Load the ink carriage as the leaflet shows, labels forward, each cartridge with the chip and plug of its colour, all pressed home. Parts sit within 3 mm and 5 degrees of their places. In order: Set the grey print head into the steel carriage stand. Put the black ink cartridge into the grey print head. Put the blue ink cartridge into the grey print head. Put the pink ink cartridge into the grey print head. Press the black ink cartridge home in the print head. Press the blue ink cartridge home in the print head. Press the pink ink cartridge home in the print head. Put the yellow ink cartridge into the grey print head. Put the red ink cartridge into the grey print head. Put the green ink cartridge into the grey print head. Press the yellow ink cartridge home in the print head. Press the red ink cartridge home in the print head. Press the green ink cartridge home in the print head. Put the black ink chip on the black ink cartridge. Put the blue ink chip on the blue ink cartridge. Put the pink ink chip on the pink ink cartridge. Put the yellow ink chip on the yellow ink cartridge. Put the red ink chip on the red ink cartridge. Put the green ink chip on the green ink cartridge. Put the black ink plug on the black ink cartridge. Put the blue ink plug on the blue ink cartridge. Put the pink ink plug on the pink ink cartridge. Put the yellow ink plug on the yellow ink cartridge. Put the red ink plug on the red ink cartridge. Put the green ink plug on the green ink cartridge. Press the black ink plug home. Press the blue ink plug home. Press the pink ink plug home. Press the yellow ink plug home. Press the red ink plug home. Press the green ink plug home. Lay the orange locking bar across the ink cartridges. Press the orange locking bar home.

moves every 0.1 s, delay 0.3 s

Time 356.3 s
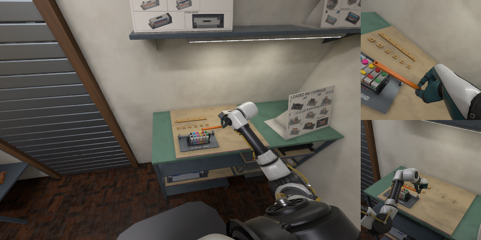C544 R563637378502600500486500599000t515538624i516556625m506545563r490543556l478541551e587619283

R488504495
R498504498
R500503499
R499500499
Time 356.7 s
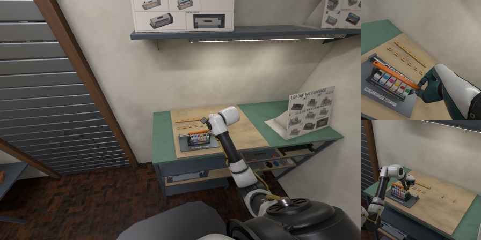C544 R550638373504600501486500599000t515538624i516556625m506545563r490543556l478541551e571629282

hold
Rt505528487i505473487
hold
hold
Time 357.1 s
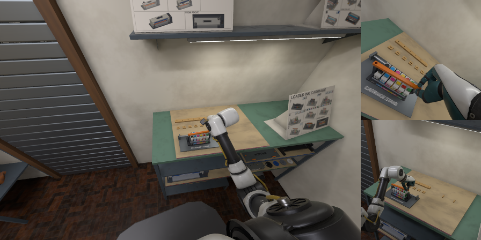C544 R549639373504600500485500599000t515538624i516556625m506545563r490543556l478541551e569629281

R499499499501502500500
R499499499501503499500
R499500498501504499500
R499500498501503499500
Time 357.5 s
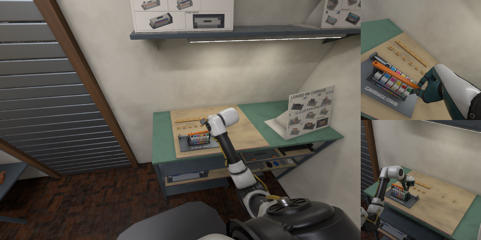C544 R549639373504600501485500599000t516538624i517557626m506545563r490543556l478541551e569629281

hold
hold
hold
R499498499503501500500
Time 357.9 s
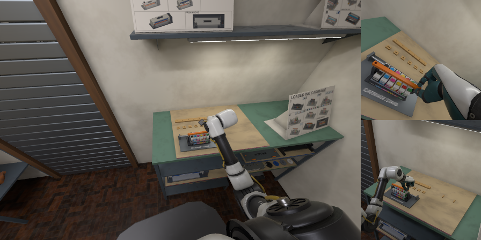C544 R549640373505600502490499600000t516538624i517557626m506545563r490543556l478541551e567630280

R499499498505501500500
R499501498
R499503498501501499500
R498503499
R498503499500500498500
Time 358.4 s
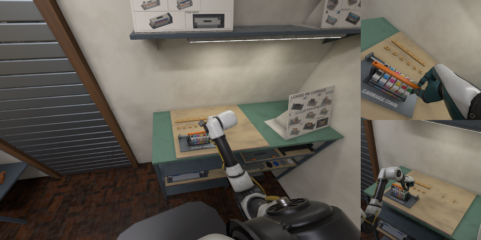C544 R549640372505600506491495599000t516538624i517557626m506545563r490543556l478541551e567631278

R499502500
R499501499501500498500
R499500499
hold
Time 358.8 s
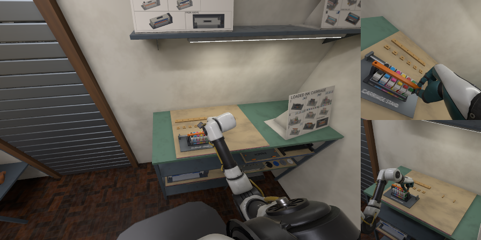C544 R549642372506600506492495599000t516538624i517557626m506545563r490543556l478541551e565632277

hold
R499499499500500501500
hold
R500500499500500502500
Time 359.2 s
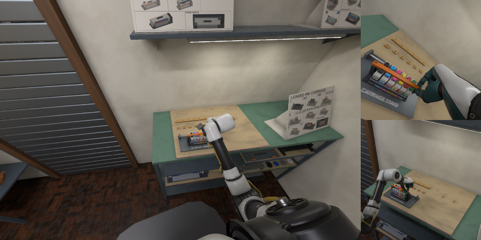C544 R549642372508599507491494599000t516538624i517557626m506545563r490543556l478541551e564633277

R500501500499500503500
R500503500499500503500
R500502499500500503500
R500501499500500502500
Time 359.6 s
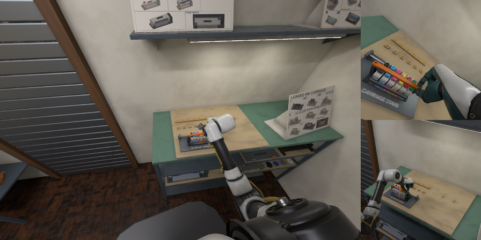C544 R549643372505600506492494599000t516538624i517557626m506545563r490543556l478541551e567632276

hold
hold
hold
Rt503517494i502482493
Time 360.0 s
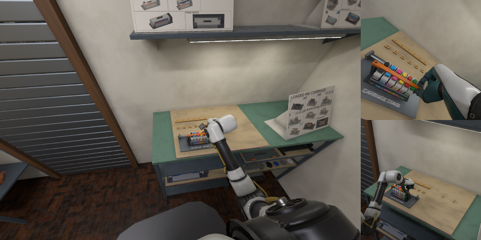C544 R549644372502600506492495600000t516538624i517557626m506545563r490543556l478541551e569632276

Rt500503499i500497499
Rt500498500i501502500
Rt500497500i500504500
Rt501493500i500507500m500500502r500499501l500499501
Rt500489500i499510499r500499502l500499504
Rt500492500i499507500m500499507r500498506l500499503
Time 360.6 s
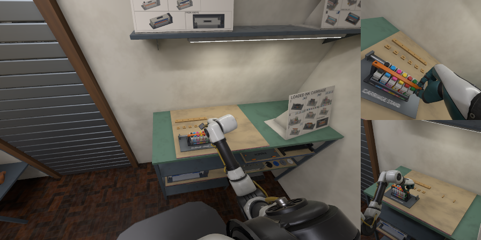C544 R549644372502600506492494600000t515536624i516558626m507545563r490543556l478541551e569632276

Ri499503500m500497506r500499504l501499506
Rm500498505r500499506
Rm500499504r500499505l501499504
Rm500500502r500499503
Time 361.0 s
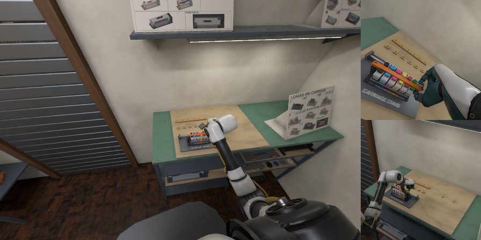C544 R549644372502600506492494600014t515526624i515568626m507544567r490541560l478540554e569632276

Rm500500502r500500502
Rm500501502r500500501
hold
hold
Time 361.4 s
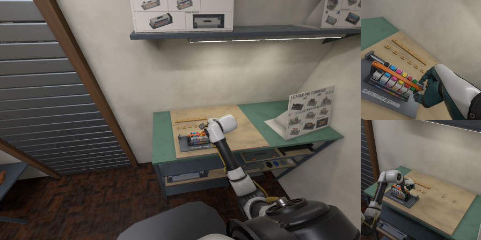C544 R549644372502600506492494600014t515526624i515568626m507542572r490540565l479539559e569632276

hold
R499497499499500500500
R499492500498500501500
R496487499496500502500m500500501
R489487495496499501500
R477490489497497501500
R462495482498496500500
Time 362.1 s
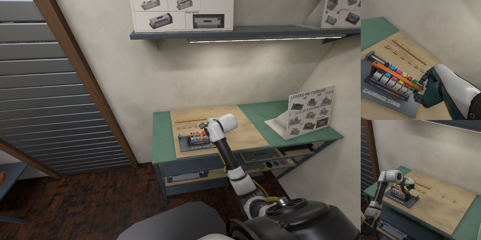C544 R549642373501600504492496600014t515526624i515568626m507543573r490540566l479539559e569631278

R459496481499495500500
R473498487
hold
hold
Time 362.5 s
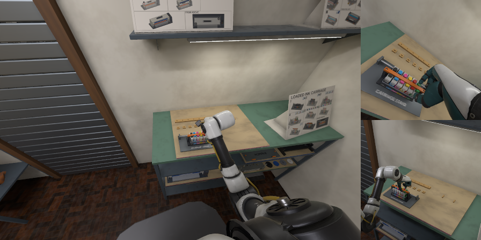C544 R538640367500600500488500599014t515526624i515568626m507543574r490540566l479539559e552635278

R501499500
R499500499
R498503499
R499506499
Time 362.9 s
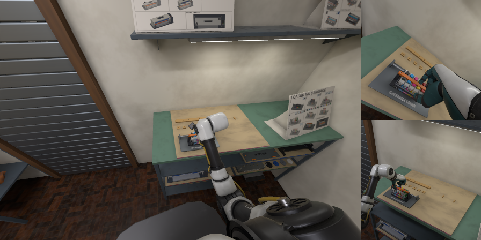C544 R535639366500600500486500599014t515526624i515568626m507543574r490540566l479539559e551635277

R500506499
R500505499
R500507499
R500511499
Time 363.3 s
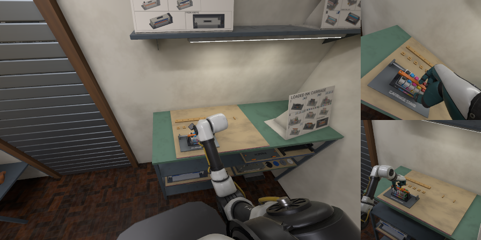C544 R535642366500600499486501599014t515526624i515568626m507543574r490540566l479539559e551635276

R500514498
R500517498
R500517498
hold
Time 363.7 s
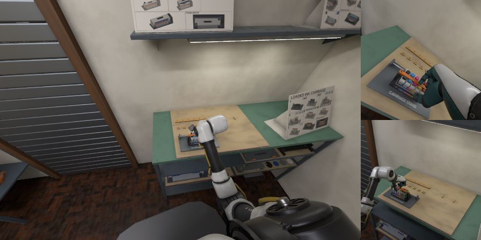C544 R535642367500600502486498599014t515526624i515566625m507543574r490540566l479539559e552636276

R500515497496500499500i499503501
R500512497i499504501
R500506497
R500500498
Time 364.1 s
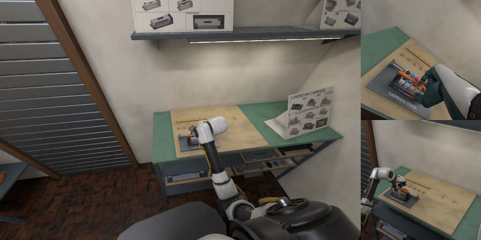C543 R535643367499600504486496599013t515526624i515565624m507543574r490540566l479539559e552636275

R500494499i500503501
R500490499i499503501
R499490499i500501501
R498493499i500498500
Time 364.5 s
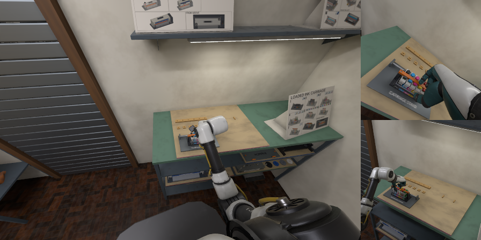C544 R535642366500600501486499599014t515526624i515568625m507543574r490540566l479539559e552636276

hold
hold
hold
R511498501
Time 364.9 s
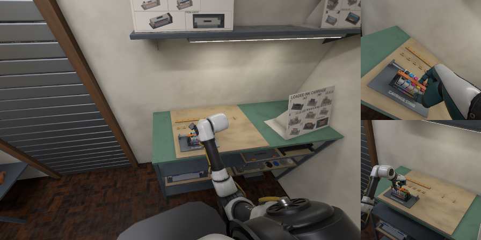C544 R535640366500600500486500599015t515526624i515569626m507543574r490540566l479539559e551635277

R522497503
R529496505
R527496504
R516497502
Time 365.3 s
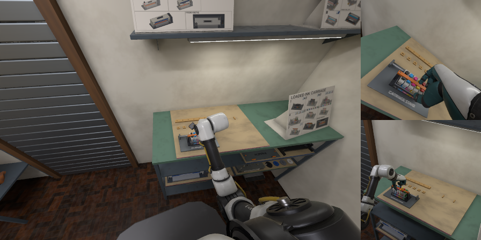C544 R538639366500600500486500599014t515526624i515568626m507543574r490540566l479539559e559634277

R505498500
hold
hold
R499489500t500495500i500505500
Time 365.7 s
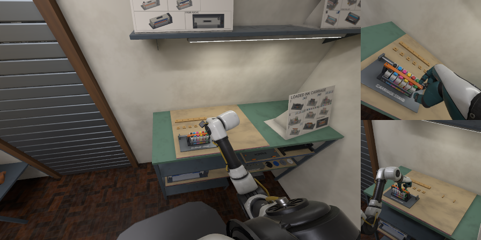C544 R546639368500600500486500599014t515526624i515568626m507543574r490540566l479539559e570630278

R500480500t500488500i500511500
R502476502
R504478503t500493500
R506478505
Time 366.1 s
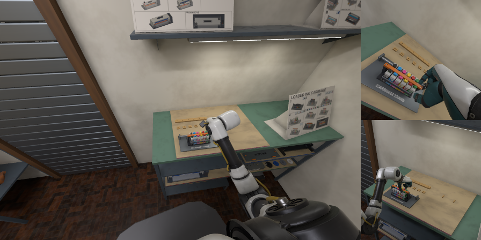C544 R547636368500600500486500599018t515523624i515570626m507543574r490540566l479539559e571629280

R506479506
R506481506
R505484505
R503490503
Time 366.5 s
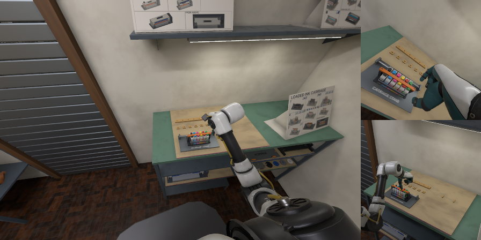C544 R549628369500600500486500599032t515514624i515579626m507543574r490540566l479539559e575625285

hold
hold
hold
hold
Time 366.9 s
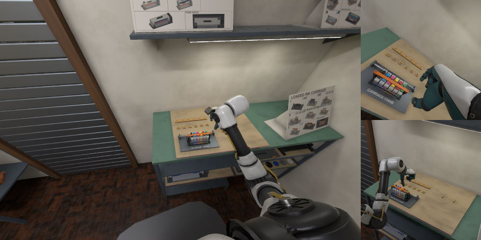C544 R551623371500600500486500599032t515514624i515579626m507543574r490540566l479539559e578622288

hold
hold
hold
hold
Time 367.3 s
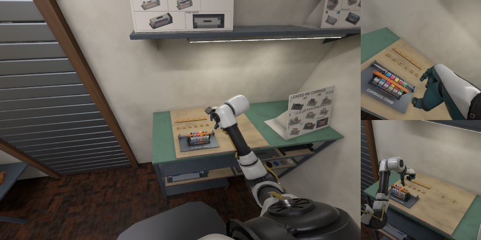C544 R551623371500600500486500599032t515514624i515579626m507543574r490540566l479539559e578622288

hold
hold
hold
hold
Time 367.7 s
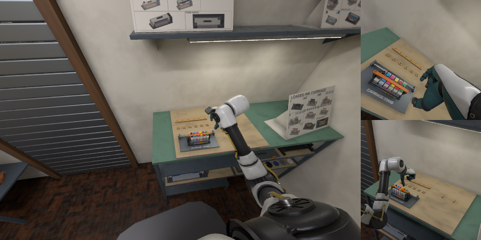C544 R551623371500600500486500599032t515514624i515579626m507543574r490540566l479539559e578622288

done
